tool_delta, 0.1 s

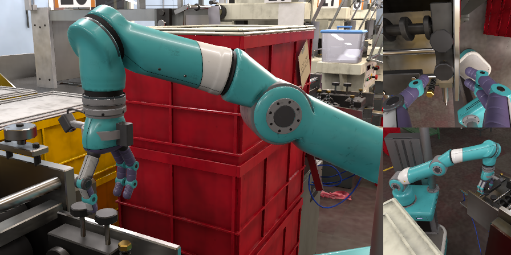R -123 254 584, -2 100 0, 50 1 86, 51, tips 0 -34 122, 10 32 123, -10 32 123. Camera 1285, 0 25 97, 100 0 0

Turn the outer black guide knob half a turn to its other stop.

R500500501500500500499t500501500i500499500m500499500
